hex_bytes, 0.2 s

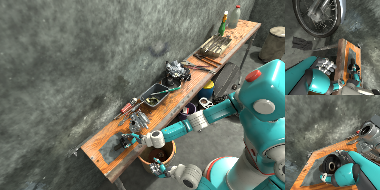R -147 714 394, -85 27 -46, -44 14 89, 63, tips 12 13 84, 16 83 75, 2 90 77, -11 87 72, -12 21 48. L -14 671 282, -62 0 78, 44 -83 35, 25, tips 10 -14 82, 14 -48 83, 3 -49 83, -8 -48 80, -19 -50 72. Camera 1314, -6 70 71, 100 9 0

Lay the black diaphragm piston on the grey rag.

8008008008008008000008008008007FC80A7F08008008008008008008008008008008008008008008009B5800800800800800800800800800800800800800800800
